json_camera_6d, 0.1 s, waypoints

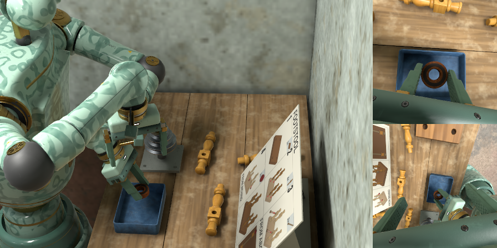R -111 71 1433, 5 79 61, -96 21 -19, 110. L -123 174 1660, 52 75 41, -27 60 -75, 46. Base. Camera 1992, -5 -79 -61
{"right": {"position": [-0.111, 0.071, 1.433], "rotation": [0.275, 0.572, -0.773, -0.960, 0.206, -0.189], "gripper": 0.110}, "left": {"position": [-0.123, 0.174, 1.660], "rotation": [0.810, -0.282, -0.514, -0.269, 0.600, -0.753], "gripper": 0.046}, "base": [0.000, 0.000, 0.000]}

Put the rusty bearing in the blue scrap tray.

{"right": {"position": [-0.111, 0.071, 1.433], "rotation": [0.287, 0.578, -0.764, -0.957, 0.216, -0.196], "gripper": 0.110}, "left": {"position": [-0.124, 0.184, 1.667], "rotation": [0.811, -0.276, -0.517, -0.277, 0.596, -0.754], "gripper": 0.033}, "base": [0.000, 0.000, 0.000]}
